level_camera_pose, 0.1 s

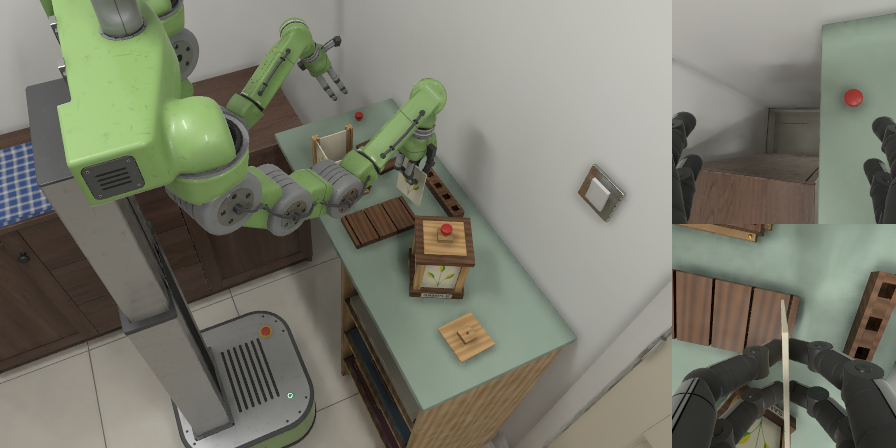R 189 1039 942, -4 100 -3, 80 5 60, 0, tips 18 -5 145, 18 7 146, -18 6 145, -18 -5 145. L -29 1026 1343, 32 82 47, 42 32 -85, 126, tips 18 74 147, 18 -74 147, -18 -74 147, -18 74 147. Base. Camera 1188, -1 80 60, 100 1 0
R547760485496600497580505560000t500500500i500500500m500500500r500500500 L493756586532582547542532415126t500500500i500500500m500500500r500500500 B500500500

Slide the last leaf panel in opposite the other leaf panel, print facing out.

R545754488497600497557504582000t500535473i500453457m500453457r500546458 L493757586532582547542532415126
